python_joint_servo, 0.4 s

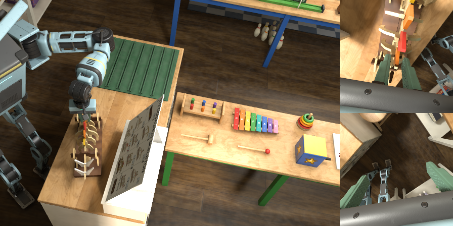R joints -3 131 33 104 127 -84 33, 433 -345 374, 0 0 -100, 0 -100 0, 110. L joints 119 49 -93 117 96 -91 23, 430 212 222, 0 1 -100, -71 -71 0, 22. Torso joints 454. Base. Camera 1212 -321 1567, -31 50 -81, 77 64 9
right.servo_j([-0.045, 2.290, 0.584, 1.822, 2.218, -1.469, 0.573])
right.gripper.move(0.110)
left.servo_j([2.082, 0.855, -1.631, 2.037, 1.682, -1.582, 0.393])
left.gripper.move(0.022)
torso.move(0.454)
base.move(0.000, 0.000, 0.000)

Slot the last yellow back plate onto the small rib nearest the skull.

left.servo_j([2.109, 0.852, -1.606, 2.029, 1.718, -1.615, 0.391])
